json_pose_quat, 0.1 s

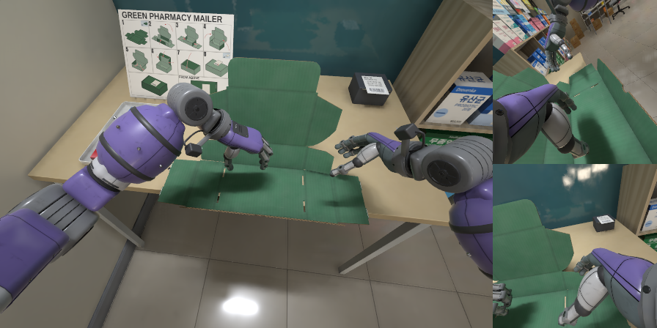R 492 -172 141, 9 66 -75, 94 -31 -16, 83, tips 15 -3 125, 21 95 126, 4 96 125, -13 96 122. L 477 48 100, 5 1 -100, -22 98 0, 68, tips 15 -6 124, 21 -88 126, 4 -88 126, -13 -89 122. Base. Head 7 53. Camera 144 9 546, 60 7 -79, 12 -99 0
{"right": {"position": [0.492, -0.172, 0.141], "rotation": [0.266, -0.773, -0.525, -0.237], "gripper": 0.083, "thumb": [0.015, -0.003, 0.125], "index": [0.021, 0.095, 0.126], "middle": [0.004, 0.096, 0.125], "ring": [-0.013, 0.096, 0.122]}, "left": {"position": [0.477, 0.048, 0.100], "rotation": [0.026, -0.109, 0.994, 0.002], "gripper": 0.068, "thumb": [0.015, -0.006, 0.124], "index": [0.021, -0.088, 0.126], "middle": [0.004, -0.088, 0.126], "ring": [-0.013, -0.089, 0.122]}, "base": [0.000, 0.000, 0.000], "head": [0.120, 0.919]}

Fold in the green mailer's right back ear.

{"right": {"position": [0.501, -0.188, 0.141], "rotation": [0.332, -0.799, -0.407, -0.293], "thumb": [0.015, -0.002, 0.125], "middle": [0.004, 0.095, 0.125], "ring": [-0.013, 0.097, 0.122]}, "left": {"position": [0.489, 0.049, 0.050], "rotation": [0.027, -0.106, 0.994, 0.002], "index": [0.021, -0.089, 0.126]}}
